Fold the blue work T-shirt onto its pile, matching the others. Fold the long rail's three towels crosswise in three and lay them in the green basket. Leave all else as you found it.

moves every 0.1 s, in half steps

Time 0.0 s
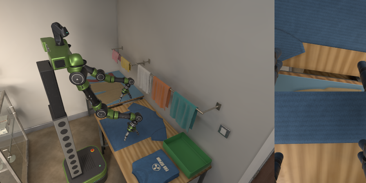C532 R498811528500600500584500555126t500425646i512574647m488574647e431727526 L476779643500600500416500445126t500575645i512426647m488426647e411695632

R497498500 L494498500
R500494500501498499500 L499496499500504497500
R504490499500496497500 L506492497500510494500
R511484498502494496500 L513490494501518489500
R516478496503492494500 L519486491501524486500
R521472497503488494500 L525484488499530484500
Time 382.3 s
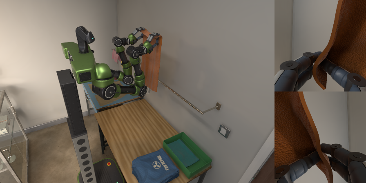C532 R543571552560439551446421470000t500495640i512507644m488507644e513675532 L518571597576439524554579530000t500506645i512497647m488497647e486675582

hold
hold
hold
hold
hold
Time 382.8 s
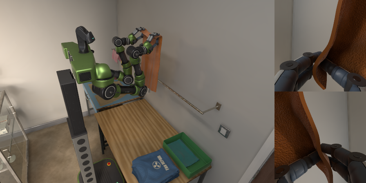C532 R543571552560439551446421470000t500495640i512507644m488507644e513675532 L518571597576439524554579530000t500506645i512497647m488497647e486675582

hold
hold
hold
R497500497 L497502497
R500514500499500501500 L503514500499500501500
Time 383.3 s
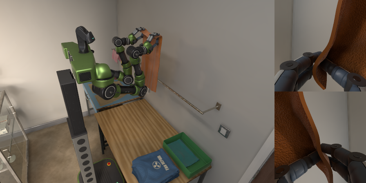C532 R543571552560439551446421470000t500495640i512507644m488507644e513675532 L518572597576439524554579530000t500506645i512497647m488497647e486675581

R506532503497500503500 L506532503498500504500
R512554508497500506500 L511554506
R517572509497500506500 L515570508497500506500
R519590512497500508500 L521588511495500507500
R521600514495500510500 L522600512495498510500
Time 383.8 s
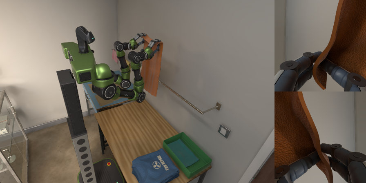C532 R547585554563443553449418472000t500495640i512507644m488507644e509686527 L522585599578443525551582528000t500506645i512497647m488497647e479686581

R519608512495500510500 L519608512495498510500
R518612511494500511500 L518612511495500510500
R512614508492500510500 L512614508494500511500
R510616505494500511500 L510616505494500511500
R504616502494500511500 L504616502494500511500
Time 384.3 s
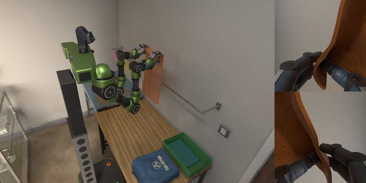C532 R551610556567450555456414476000t500495640i512507644m488507644e499705514 L526610601582450528544586525000t500506645i512497647m488497647e463705579

R500616500492500512500 L501616501494500511500
R499616499492500512500 L499616499492500512500
R499616499492500512500 L497616500494500514500
R499616499494500514500 L497616500492500515500
R497616500492500515500 L497616500492500515500
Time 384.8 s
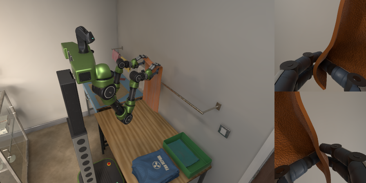C532 R551635556571459557464409480000t500495640i512507644m488507644e484720499 L526635601586460530535591520000t500506645i512497647m488497647e442720574

R496616498491500517500 L496616498491500517500
R494616497489500518500 L494616497491500517500
R489616494489500518500 L489614494489500518500
R485612492488500519500 L486612491488500519500
R479602489488500519500 L481602488489500521500
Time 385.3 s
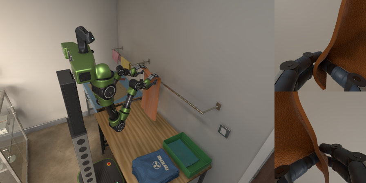C532 R550660556576474560476404487000t500495640i512507644m488507644e470727485 L525660601591474533523596513000t500506645i512497647m488497647e423727570

R478590488489500518500 L478590488489500518500
R478574488491500517500 L478574488491500517500
R482558489494500514500 L482558489492500512500
R488534492 L488534492
L493516495498500504500
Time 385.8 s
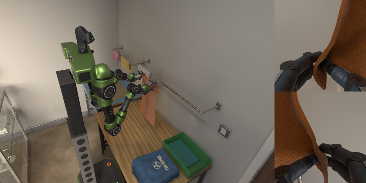C532 R547673554578484561486401492000t500495640i512507644m488507644e462729477 L522673599593484534514599508000t500506645i512497647m488497647e412729568

R496504498
hold
hold
hold
hold
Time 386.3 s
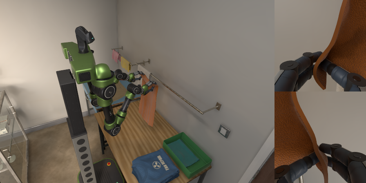C532 R546674554578485561486401492000t500495640i512507644m488507644e461729476 L522674599593485534513599508000t500506645i512497647m488497647e411729568

hold
hold
hold
hold
hold
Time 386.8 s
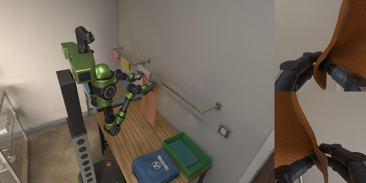C532 R546674554578485561486401492000t500495640i512507644m488507644e461729476 L522674599593485534513599508000t500506645i512497647m488497647e411729568

hold
hold
hold
hold
hold
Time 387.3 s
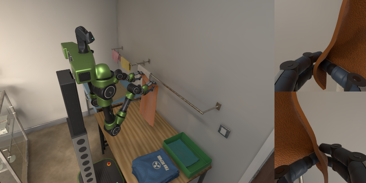C532 R546674554578485561486401492000t500495640i512507644m488507644e461729476 L522674599593485534513599508000t500506645i512497647m488497647e411729568

hold
hold
hold
hold
hold
